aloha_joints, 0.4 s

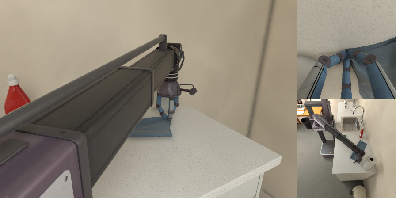R joints -43 255 254 0 -90 -145, 743 648 926, 0 0 -100, -99 -14 0, 1, tips 0 -7 148, 8 4 146, -9 5 148. Torso joints 690. Camera 250 -28 1330, 48 80 -37, 86 -51 1
[-0.751, 0.255, 0.254, 0.003, -1.568, -2.532, 0.01, 0.000, -0.007, 0.148, 0.008, 0.004, 0.146, -0.009, 0.005, 0.148, 0.690]

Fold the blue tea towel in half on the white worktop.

[-0.751, 0.256, 0.255, 0.003, -1.572, -2.532, 0.33, 0.000, 0.028, 0.123, -0.027, -0.016, 0.112, 0.030, -0.017, 0.110, 0.690]
